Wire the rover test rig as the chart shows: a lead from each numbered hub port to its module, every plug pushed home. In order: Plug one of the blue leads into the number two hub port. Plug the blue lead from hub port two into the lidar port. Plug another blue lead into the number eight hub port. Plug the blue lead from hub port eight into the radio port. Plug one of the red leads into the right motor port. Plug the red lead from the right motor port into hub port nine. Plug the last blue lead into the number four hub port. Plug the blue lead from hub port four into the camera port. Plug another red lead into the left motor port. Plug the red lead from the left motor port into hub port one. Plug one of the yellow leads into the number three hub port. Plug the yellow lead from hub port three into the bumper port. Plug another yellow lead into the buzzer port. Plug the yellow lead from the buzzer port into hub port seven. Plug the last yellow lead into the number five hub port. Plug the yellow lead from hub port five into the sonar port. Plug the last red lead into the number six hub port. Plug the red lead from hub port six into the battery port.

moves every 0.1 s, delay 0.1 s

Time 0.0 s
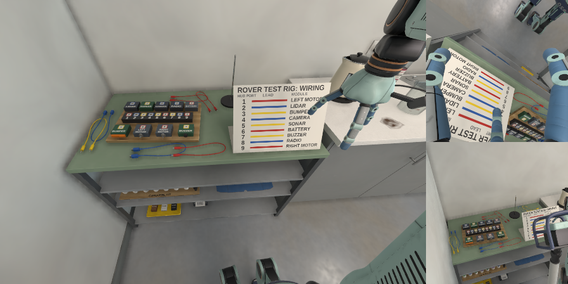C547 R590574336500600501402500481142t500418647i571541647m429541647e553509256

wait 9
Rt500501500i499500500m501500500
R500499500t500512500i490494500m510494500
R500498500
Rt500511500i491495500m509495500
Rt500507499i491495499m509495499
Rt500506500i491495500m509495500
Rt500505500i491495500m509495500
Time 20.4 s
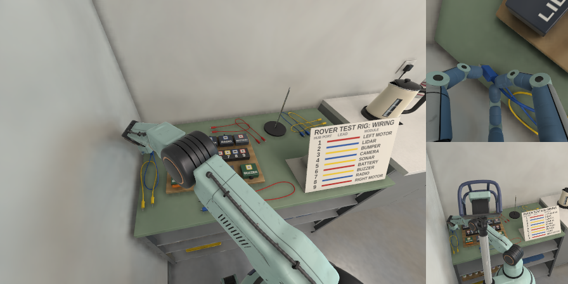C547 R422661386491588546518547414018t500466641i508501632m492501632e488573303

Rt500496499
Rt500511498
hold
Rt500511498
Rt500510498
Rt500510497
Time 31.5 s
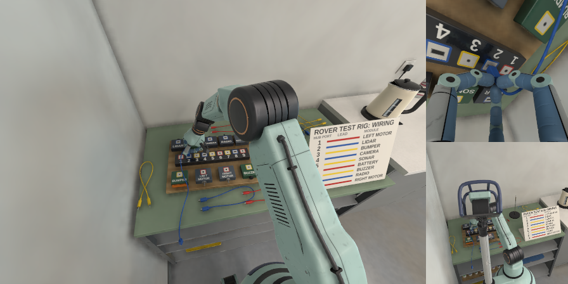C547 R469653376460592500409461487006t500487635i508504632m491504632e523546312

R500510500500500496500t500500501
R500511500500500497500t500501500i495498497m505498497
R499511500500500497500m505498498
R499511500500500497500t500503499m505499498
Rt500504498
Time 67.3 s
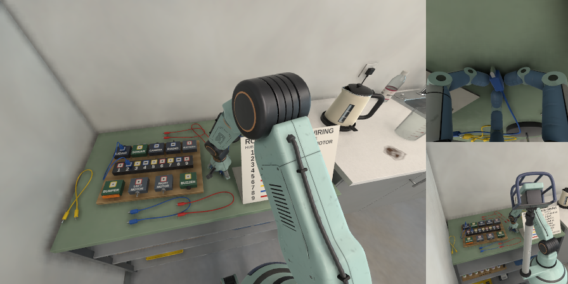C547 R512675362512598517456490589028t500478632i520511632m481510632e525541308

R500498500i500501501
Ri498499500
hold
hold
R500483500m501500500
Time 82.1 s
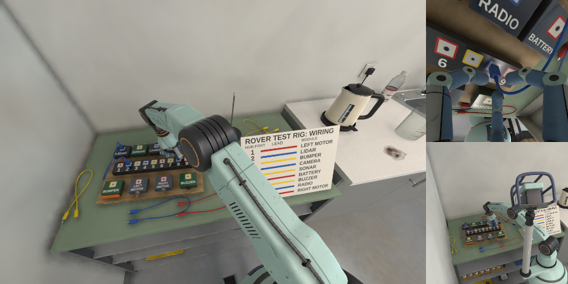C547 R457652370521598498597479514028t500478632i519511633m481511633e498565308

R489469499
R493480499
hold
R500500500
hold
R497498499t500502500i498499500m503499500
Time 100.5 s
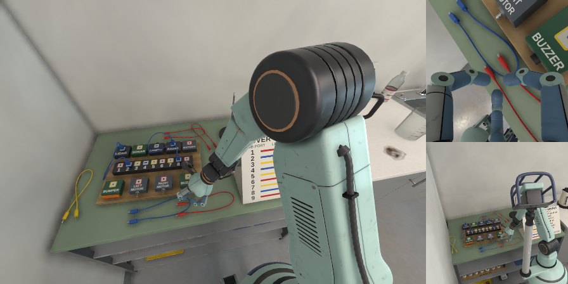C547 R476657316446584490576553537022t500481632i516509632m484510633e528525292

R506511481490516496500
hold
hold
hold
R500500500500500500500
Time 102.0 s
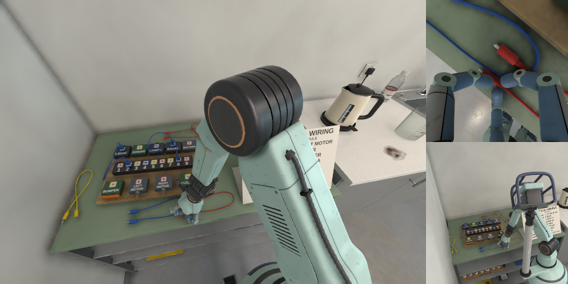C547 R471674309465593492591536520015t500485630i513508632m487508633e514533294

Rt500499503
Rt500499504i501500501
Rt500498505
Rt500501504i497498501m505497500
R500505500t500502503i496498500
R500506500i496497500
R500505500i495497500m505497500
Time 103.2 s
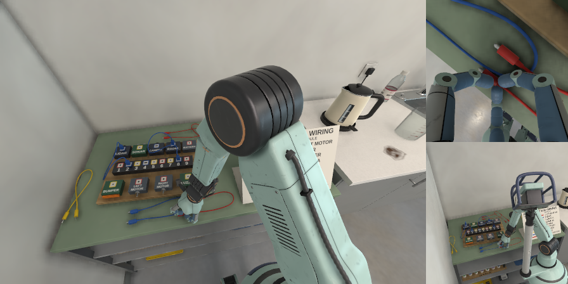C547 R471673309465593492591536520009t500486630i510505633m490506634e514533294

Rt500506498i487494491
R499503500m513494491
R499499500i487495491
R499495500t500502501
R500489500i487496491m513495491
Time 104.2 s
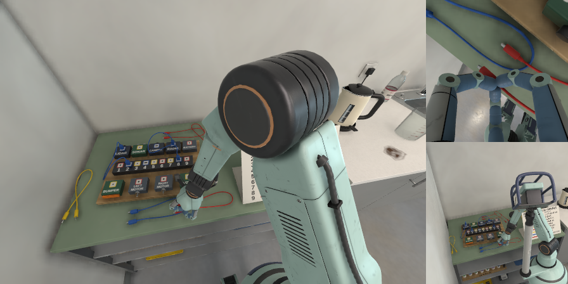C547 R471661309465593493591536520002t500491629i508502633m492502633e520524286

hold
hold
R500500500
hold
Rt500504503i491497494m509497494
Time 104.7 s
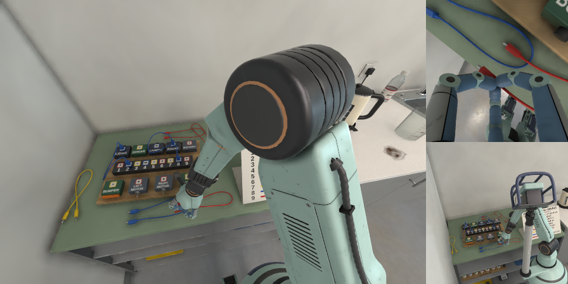C547 R471661309465593492591536520002t500491629i508501633m492501633e520524286

Rt500503503
Rt500496506
Rt500492506
Rt500488508
Rt500487507m508497494
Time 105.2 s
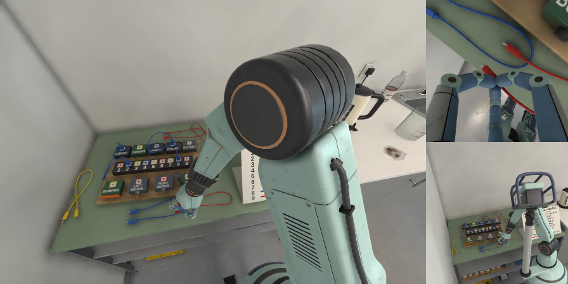C547 R471661309465593492591536520004t500487635i508501634m492500634e520524286

Rt500489506
Rt500494503
hold
hold
Rt500509497
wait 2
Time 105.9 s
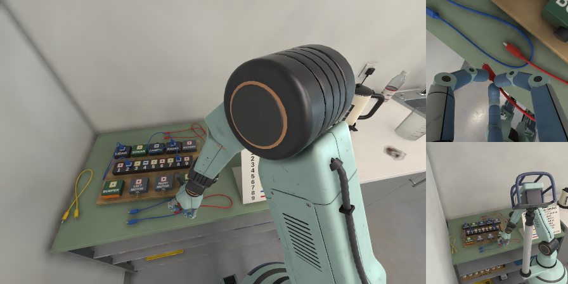C547 R471661309465593492591536520009t500479640i508500633m492500633e520524286

Rt500506497
Rt500506497m507499496
hold
hold
hold
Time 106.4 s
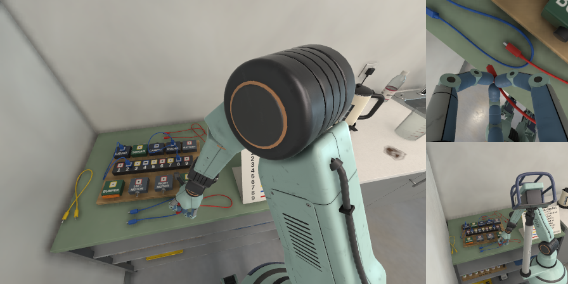C547 R471661309465593492591536520003t500488637i508501633m491500634e520524286

hold
R502474506501499502500
R505448511502497504500
R508440511502496503500
R508440512502496502500
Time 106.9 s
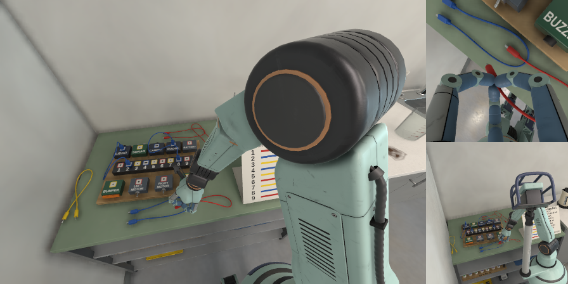C547 R472646312461592493589539524003t500488637i507501633m491500634e531516276

R506441513502497501500
R506440512502497500500
R507439511503497499500
R507438511503497498500
R506440510503498498500
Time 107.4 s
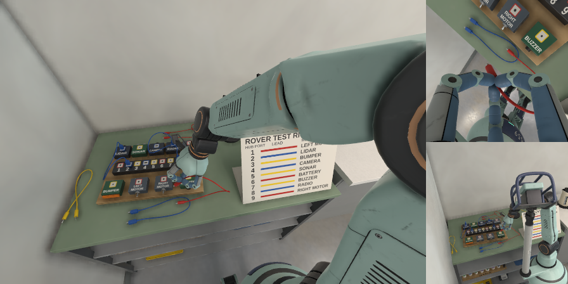C547 R476613318461592496587539531003t500488637i507501633m491500634e544508259

R506440511504498497500
R507440512504498497500
R508441512504499496500
R510441514505499495500
R511442516505499495500
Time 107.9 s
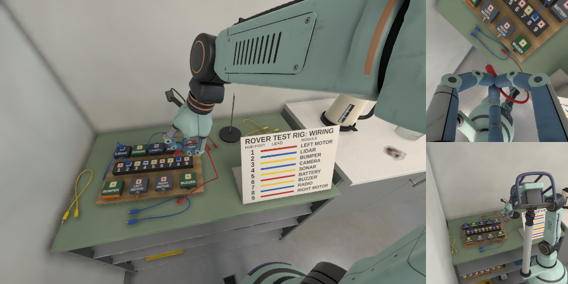C547 R481579324466594502588531537003t500488637i508501633m491500634e550507251

R514447523506499494500
R518454531507498493500
R523473540506498492500
R527492549505498491500
R528506554505498490500
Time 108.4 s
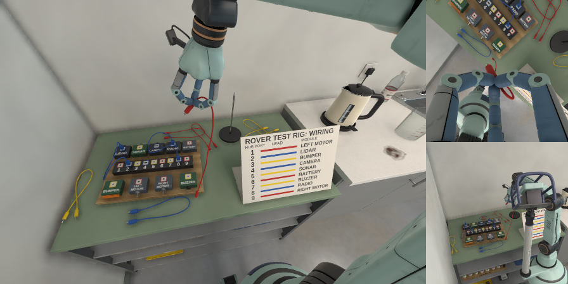C547 R491556341478597512589515542003t500488637i508501633m491500634e545508260

R527514554505498490500
R526521553504497490500
R522525551504496490500
R509532542503496489500
R492538528502496487500
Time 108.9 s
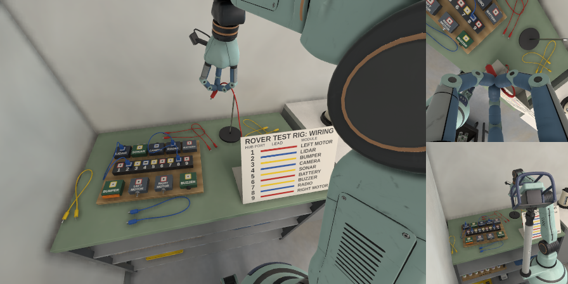C547 R505564368493598518588498547003t500488637i508501633m491500634e540514276

R472539507501496488500
R457536487500497489500
R451533475500498491500
R452531472500498493500
R453532471500498493500
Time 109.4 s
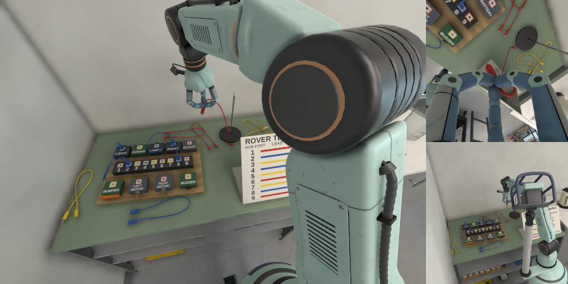C547 R490584369512597519583479551003t500488637i508501633m491500634e529520283

R455534473500498493500
R457538475500498494500
R459542478500499494500
R463546482501499495500
R465549484501498495500
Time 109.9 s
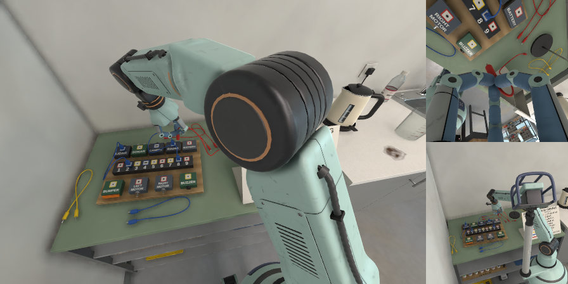C547 R464606353526595520578467554003t500488637i508501633m491500634e509529284

R467550485501498495500
R468551486502499495500
R469553486503498495500
R472549487503498496500
R484541491
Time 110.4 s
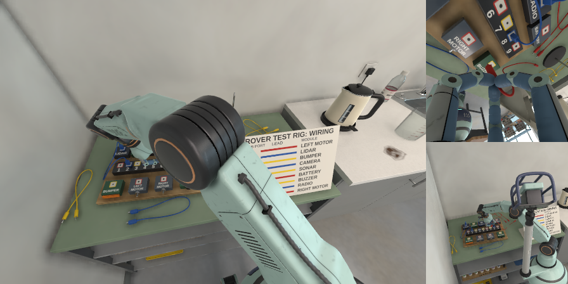C547 R447634345535591524572458555003t500488637i508501633m491500634e491546286

R495530497
R500521500
R501514500
R500508500
hold
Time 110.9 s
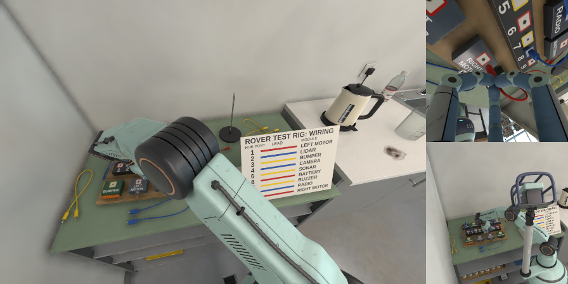C547 R444647343536590525572456555003t500488637i508501633m491500634e487551287

hold
hold
hold
hold
hold
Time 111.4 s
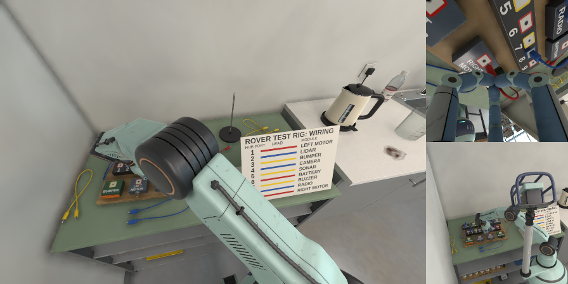C547 R444648343536590525572457555003t500488637i508501633m491500634e487551288

hold
R502505498501499501500
R503510497
R502508498
R500505500500499500500
R500505500
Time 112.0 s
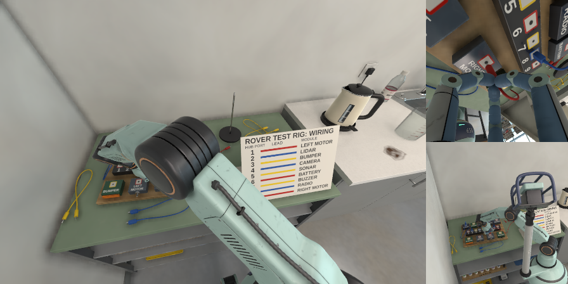C547 R445651343534590526572457555003t500488637i508501633m491500634e487551287

R501505500
R500505500
R500505500
R500504500
hold
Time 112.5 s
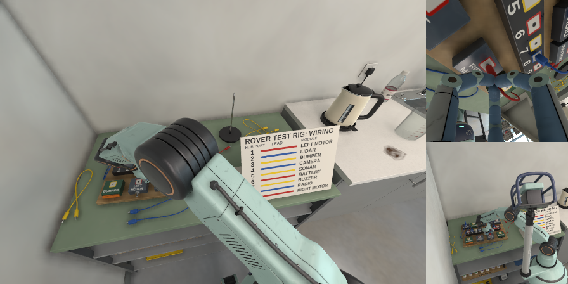C547 R445653343534590526571457555003t500488636i508501633m491501634e487551288

hold
hold
R501503500496500505500
R501503500493500509500
R501505501495500507500t500498501m505499498
R500508500498500503500t500497500m505499497
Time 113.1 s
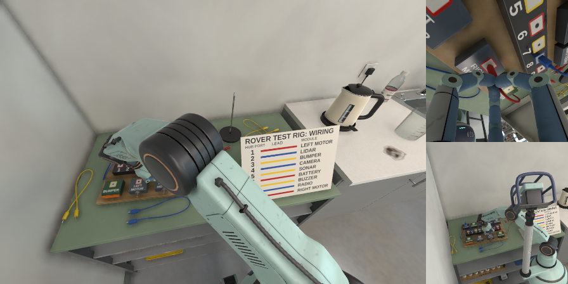C547 R445653343527594521574466558003t500488636i507501633m491501633e490549289

R499510500t500495500
R499511500t500495500m506499498
R500512500t500495500i493498496
R501511501t500498500i495499498m505500499
R500509500
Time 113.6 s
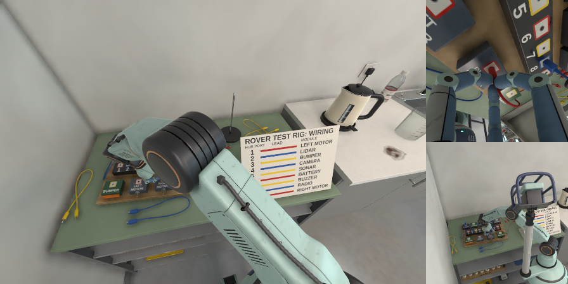C547 R444656343525594521575467558007t500483635i507501631m490500633e490550290

hold
hold
R500506500
R500505500t500500498i507507501m495507500
R500502500t500495498i514512501m489511500
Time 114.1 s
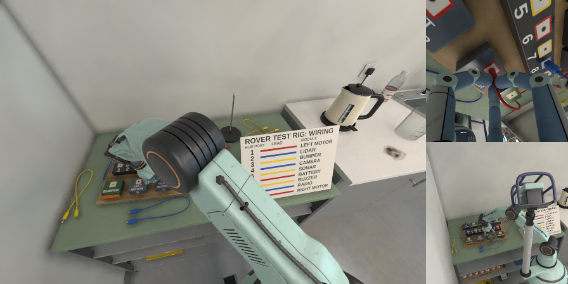C547 R444656343525595520575467558007t500484635i508502632m490501632e489550290

R500499500i515513501m487512500
R500496500i510507500m492507500
Ri502501500m498502500
R500497500i498498500m502499500
R500495500
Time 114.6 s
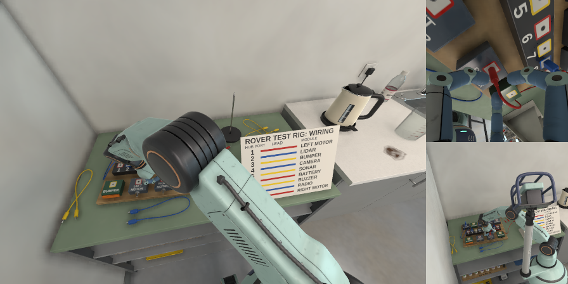C547 R445655342526595520575467558030t500479633i520512632m480512632e490549289

R499489499
R497482498
R494473495
R492470493
R494480495
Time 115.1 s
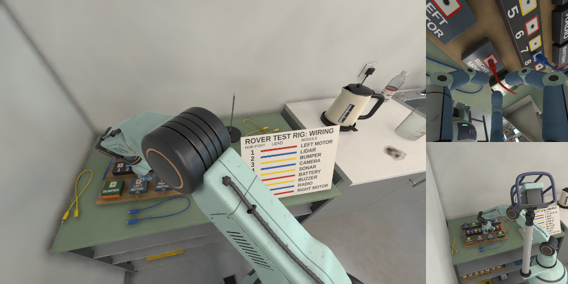C547 R442644341525595520575467558027t500479633i519511632m481511632e492545286

R498493498
hold
hold
R481484489
R468470480499498499500t500502499i497498499m503498499
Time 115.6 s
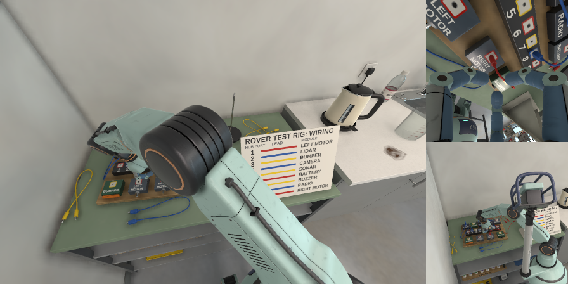C547 R438639338525595520575468558027t500479633i519511632m481511632e490544284

R485479491496487495500i498498500m502499500
R509494509493476492500t500503498i496498498m503498498
R522501519492472491500t500499500i500500501m499500501
R524503519491470491500t500502499i496498498m503498498
R524505518491470490500t500499501i501500501m499501501
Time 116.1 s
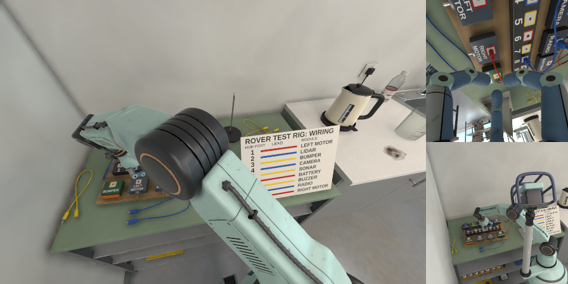C547 R441634341529593521539469586022t500480632i516509632m483509631e491544285

R523505518491470490500t500502499i497498498m503499499
R524507519491470490500t500500501i502501501m499501502
R525509519490470490500
R525510518490470489500
R525511518491471489500
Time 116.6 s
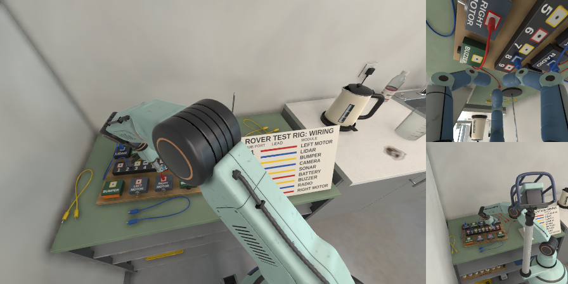C547 R454638351534591523486481597021t500481632i516509632m484509632e495544289

R525512518491471490500
R525512518490471490500
R526512518490470490500
R526512517490471489500
R527512517489471489500
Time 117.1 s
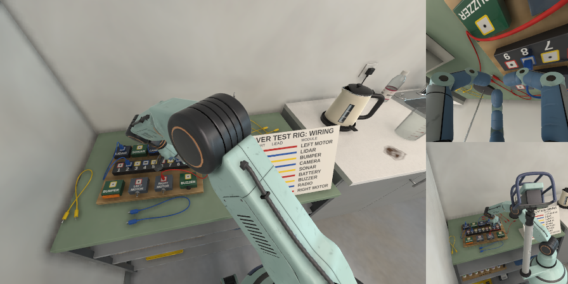C547 R469645362538588527430509571022t500481632i516509632m484510633e500544295

R526512516489471489500
R526512516490471490500
R527512516490471490500
R527512516489470489500
R526512516489470489500
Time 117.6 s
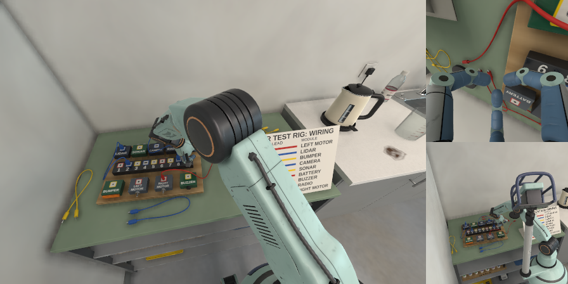C547 R484652372539586531408535519022t500481632i516509632m484510633e506545300

R526512515489471489500
R526511515490471489500
R526511515490471489500
R526512515489471489500
R525511514489472489500
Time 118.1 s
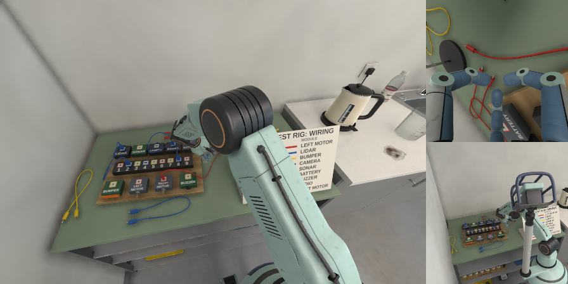C547 R497658379539585535420550466022t500481632i516509632m484510633e510546305

R522510512491474490500
R514506507494483494500
R505502502
hold
hold
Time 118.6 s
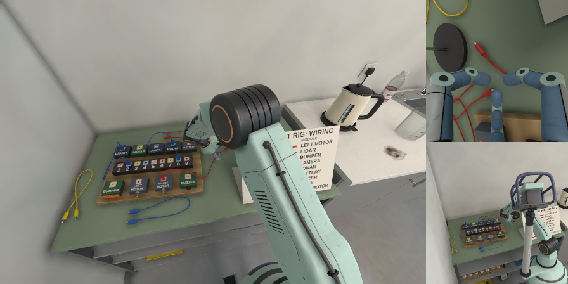C547 R505661384537585537441553439022t500481632i516509632m484510633e515546308

R507499511498511504500
R516497521495521508500
R520497525493524510500
R518498522493522510500
R510499514495513507500
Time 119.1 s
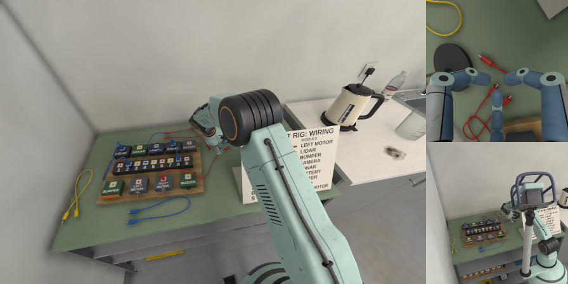C547 R512660393534592517418538458022t500481632i516509632m484510633e520554316

R503499505
hold
R500500499501500500500
hold
hold
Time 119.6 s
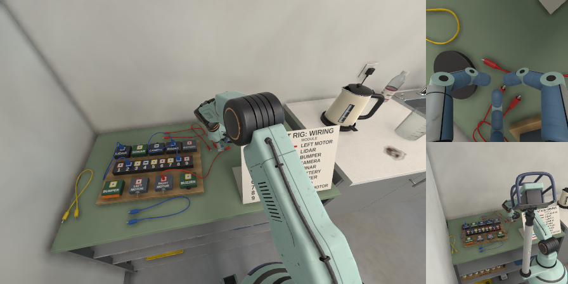C547 R513660394532593515415536461022t500481632i516509632m484510633e521555317

R504510503
R508520505500499500500
R510524505
R509522505500499500500
R506518504
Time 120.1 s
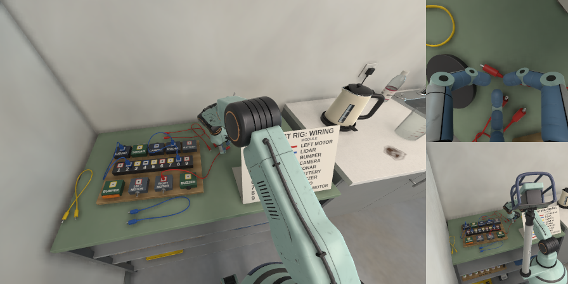C547 R516668396532593515416536460022t500481632i516509632m484510633e522559319

R504514502
R502510501
R501507500
R500504500
hold
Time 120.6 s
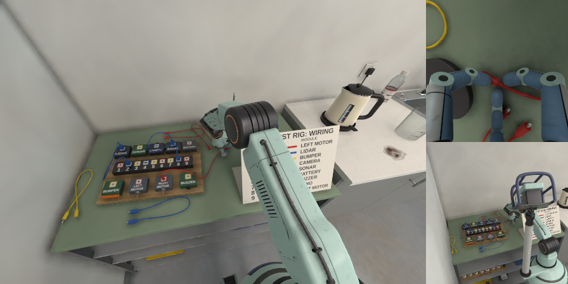C547 R518674397532593515416536460022t500481631i516509632m484510633e522564322

hold
Rt500500502
R500504499t500504502i496498501m504497500
hold
Ri496498500m505497500
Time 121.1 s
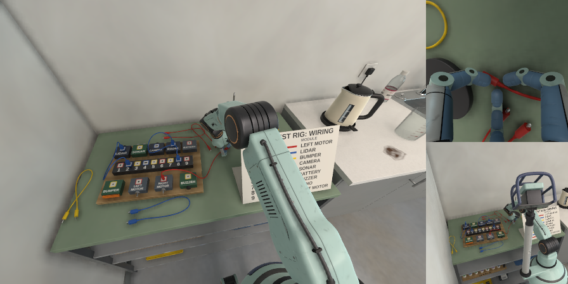C547 R518674397532593516416536460018t500482632i514508633m486508633e522564322

Rt500503501i495497500m505497500
R499505498t500503501i495497500m505498500
Rt500499501m505497500
Ri495497499m501500499
Rt500500501i498499498m503498497
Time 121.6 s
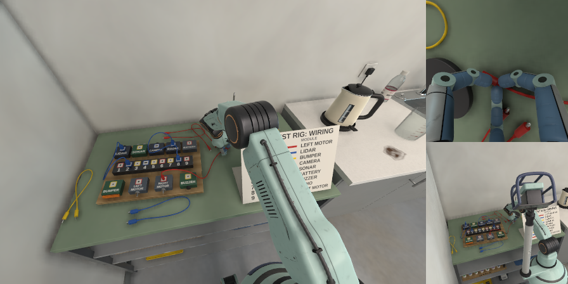C547 R518674397532593516416536460011t500483631i509505633m490505634e522563322

Rt500504499i494497495m507496494
Rt500507498i490495492m511494492
R500501500t500508497i489494491m512493491
R501497500t500506498
R501492500500500500500t500504500i489495492m512494492
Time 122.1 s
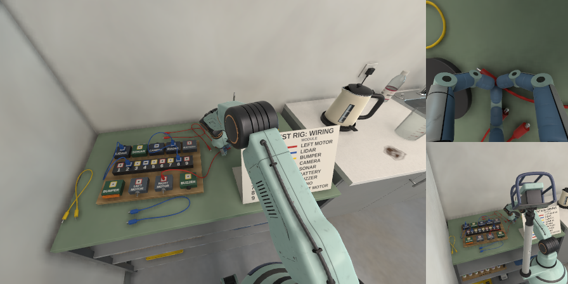C547 R518673397532593515416536459003t500489628i508502632m491502632e523563321

R500487500m512496492
R500480499t500502500i488497492
R500470500t500503500i487496492m513496492
R500472500
R500487499i487496491
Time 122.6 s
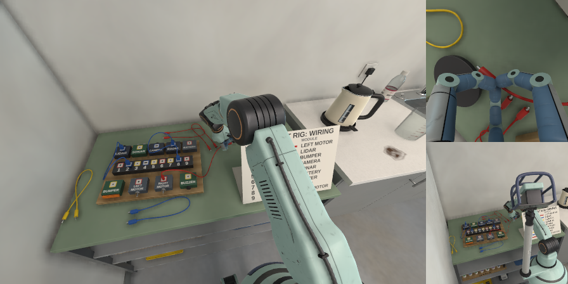C547 R518663397532593516416536460002t500490629i508501633m492502633e523557319

Rt500503499i486496491m514495491
Rt500504498m514495490
hold
Ri486495490
Rt500496506i491497494m509497494
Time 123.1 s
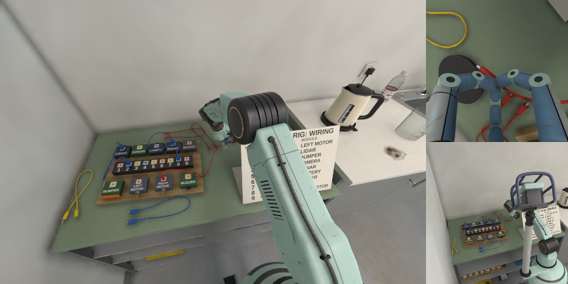C547 R518661396532593516416536459002t500491630i508501634m492501634e524556318

hold
hold
Rt500495506
Rt500495506
Rt500495506i492498495
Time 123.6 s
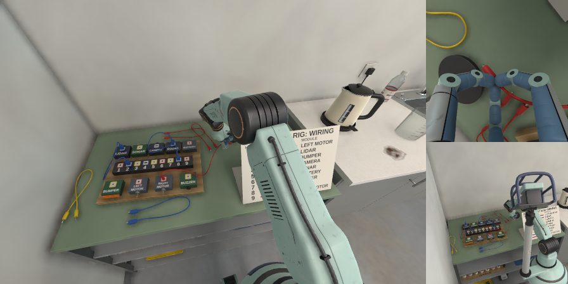C547 R518661396532593516416536459004t500487636i508500634m492500634e524556318

hold
hold
hold
hold
hold
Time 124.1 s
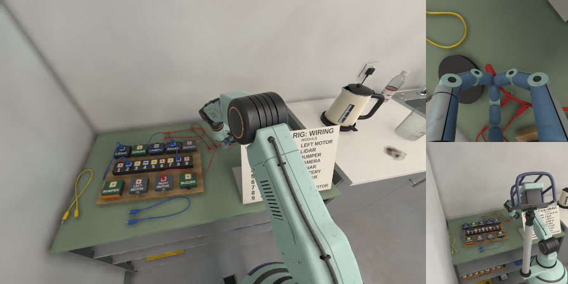C547 R518661396532593516416536459004t500486638i508499634m493500633e524556318

R492476497499502505500
R483453493499504509500t500500499
R480444490499505511500t500498499
R480446490498505512500t500497499
R480446490498504512500
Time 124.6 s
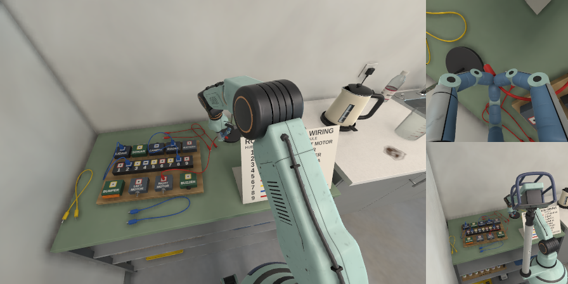C547 R509639393519597512409522465005t500485637i508499634m493500633e527543311

R479446489498504513500t500498499
R477447487498505514500t500501498
R474452486497505516500
R467462483496505518500t500503501
R462478480494505519500
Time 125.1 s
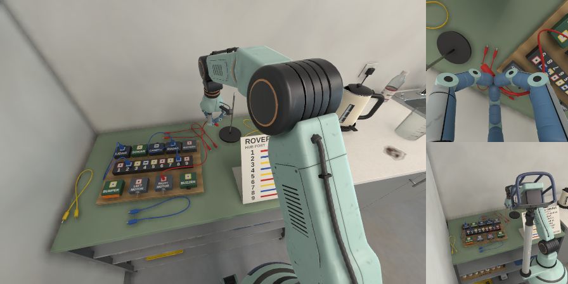C547 R497614386495600509404498472005t500485635i508499633m493500633e530533302

R461505480493504518500t500502501
R462530482492504515500t500503499
R465544484492503512500t500504498
R467548485492503511500t500504497
R469548485493504510500
